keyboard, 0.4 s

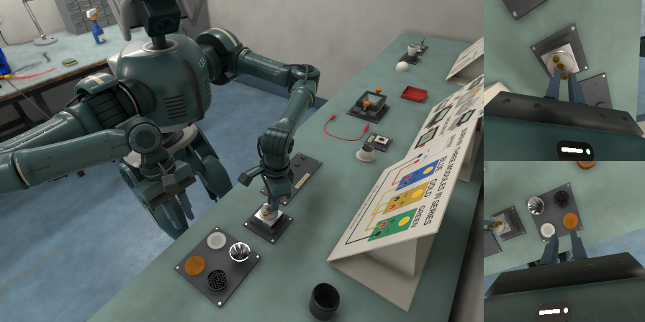R -149 513 394, 24 94 -24, -71 1 -70, 24. L 65 602 508, 0 100 0, -24 0 97, 16. Base. Camera 671, -2 66 75, 100 3 0

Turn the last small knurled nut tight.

L> q48
